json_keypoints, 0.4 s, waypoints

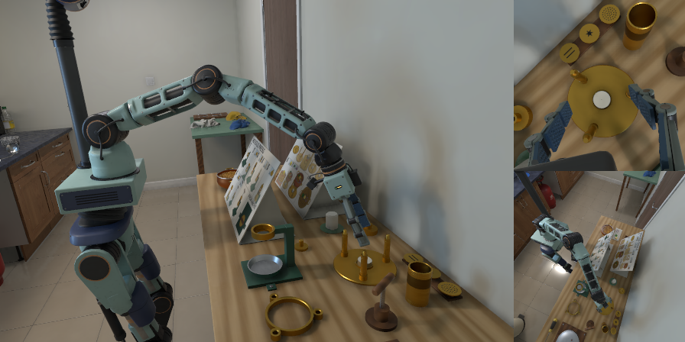R 709 -367 117, 37 -21 -91, -50 -87 0, 94. Base. Camera 290 -1101 565, 17 93 -31, 98 -20 -6
{"arm": {"points": [665.2, -341.5, 225.9, 737.5, -317.5, 117.0, 680.6, -416.3, 117.2]}, "base": [0.0, 0.0, 0.000]}

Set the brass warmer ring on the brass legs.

{"arm": {"points": [586.7, -387.3, 231.1, 663.0, -340.7, 122.1, 601.2, -475.2, 121.8]}, "base": [-0.3, -0.1, 0.000]}
